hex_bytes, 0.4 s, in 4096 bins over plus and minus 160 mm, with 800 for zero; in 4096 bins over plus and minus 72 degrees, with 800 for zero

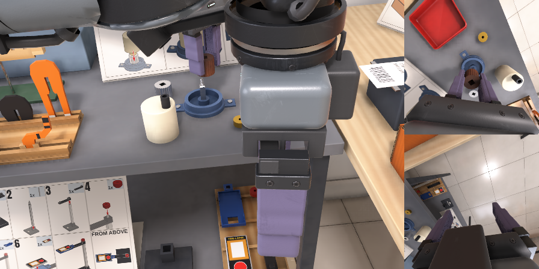R 41 230 228, 0 100 0, -12 0 -99, 94. L -21 316 635, 0 100 0, -67 0 -75, 33. Base. Camera 409, -5 60 80, 100 8 0

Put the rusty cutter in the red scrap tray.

800800800800800800000AD6535780800800800FDE800800800
